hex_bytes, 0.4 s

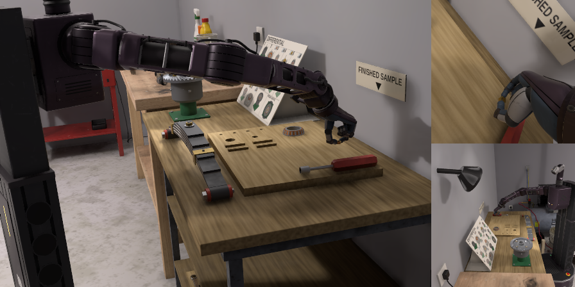R 295 450 1319, 0 100 -1, 89 0 45, 3, tips 15 27 90, 15 48 91, 5 37 54, -8 34 48, -18 34 44. Base. Camera 514, -2 31 95, 100 7 0

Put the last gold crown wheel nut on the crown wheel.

B566CA5D08018053D5FFF80080080080080080080080D7F87F48097F77FD80C7F6800800800
